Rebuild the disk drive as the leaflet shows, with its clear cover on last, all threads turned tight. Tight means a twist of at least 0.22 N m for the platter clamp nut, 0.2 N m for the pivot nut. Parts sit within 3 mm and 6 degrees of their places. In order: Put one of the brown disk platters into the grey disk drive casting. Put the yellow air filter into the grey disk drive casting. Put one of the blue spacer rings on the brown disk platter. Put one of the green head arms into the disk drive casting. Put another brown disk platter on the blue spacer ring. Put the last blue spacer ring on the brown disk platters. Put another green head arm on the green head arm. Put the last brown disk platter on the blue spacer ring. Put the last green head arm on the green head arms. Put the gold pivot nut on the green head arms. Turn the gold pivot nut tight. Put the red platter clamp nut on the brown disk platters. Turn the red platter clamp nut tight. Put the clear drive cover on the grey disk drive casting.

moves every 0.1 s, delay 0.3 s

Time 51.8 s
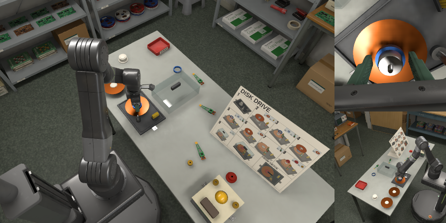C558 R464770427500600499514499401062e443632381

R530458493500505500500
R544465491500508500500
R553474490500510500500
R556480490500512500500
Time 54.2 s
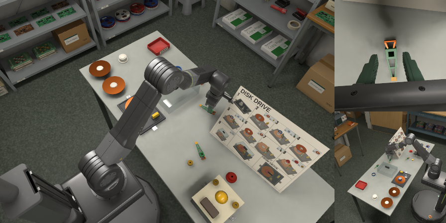C558 R564770422500600500442500418042e500657382

R498499500
hold
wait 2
R500506498
R500512498
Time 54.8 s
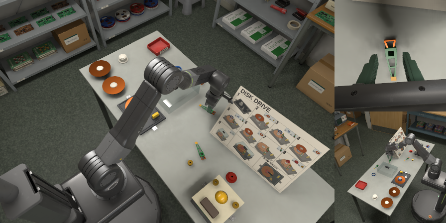C558 R564770422500600500442500418042e500657383

R499514498
R499511499
R500506499500501500500
hold
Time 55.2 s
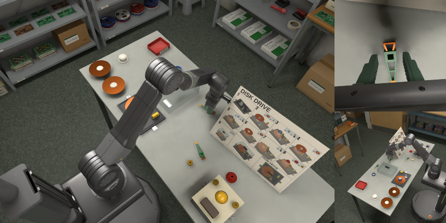C558 R564774422500600500442500418042e501659384

R499499499500500500500
R499499499500500500460
R499499499500500500460
R499500499500500500460
hold
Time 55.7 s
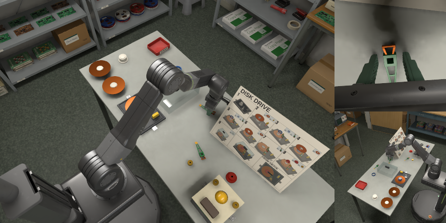C558 R564776421500600500442500419042e501660384

R500499500500500500466
hold
hold
R499499499
hold
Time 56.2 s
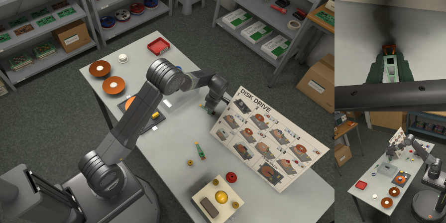C558 R564776422500600500442500419022e502660384

hold
R498486500500498500500
R494471501500494500500
R480461503500481500500
R467459504500466500500
R464465505500456500500
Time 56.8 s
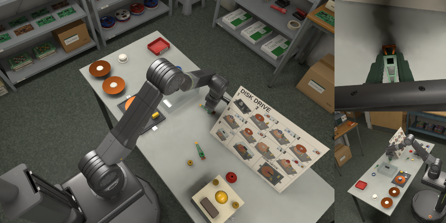C558 R563772422500600500444500417022e499656383

R466474504500451500500
R468479504500449500500
R469480503500449501500
R468482502500449501500
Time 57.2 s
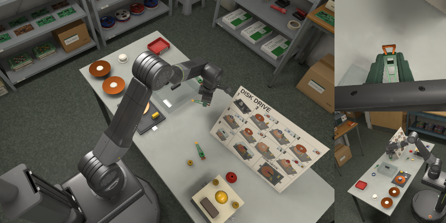C558 R550756424500600500495500400022e487644379

R467483502500449500500
R467484502500450500500
R467485501500450500500
R466486500500449501500
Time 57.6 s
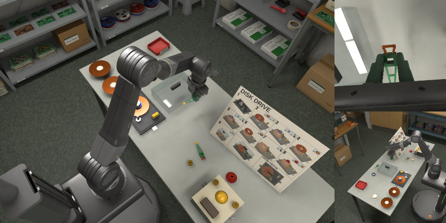C558 R536748425500600500567500425022e477636375

R465486499500449501500
R466487499500449500500
R466488498500449500500
R465490497500449500500
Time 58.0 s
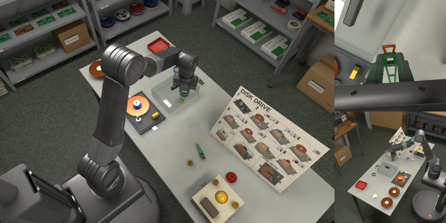C558 R521742426500600500600500493022e467630370

R465492495501449501500
R465493493500450501500
R465495492500450500500
R465498490500449500500
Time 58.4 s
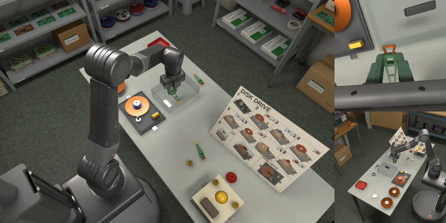C558 R506737425500600500576500565022e458626365

R466500488500449500500
R469504486500449501500
R471508483500449501500
R473513481501450501500
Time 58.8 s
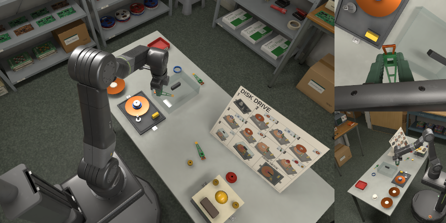C558 R491736422500600500508500600022e450622358

R475517479501450500500
R474526477500454500500
R473533476500460500500
R478529482500475500500
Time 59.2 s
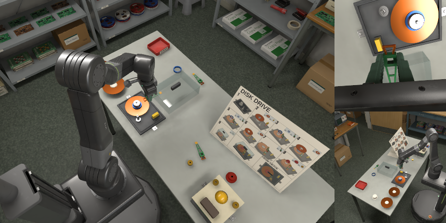C558 R478741414500600500436500577022e446620353

R484520490500490501500
R492511495
R498503498500500500500
hold
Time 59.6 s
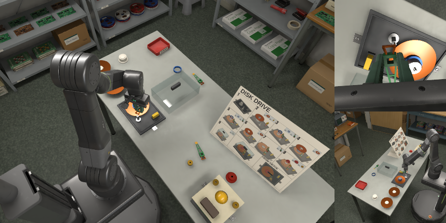C558 R468753406501600500407501538022e443621357

R500499500
hold
hold
R501500499
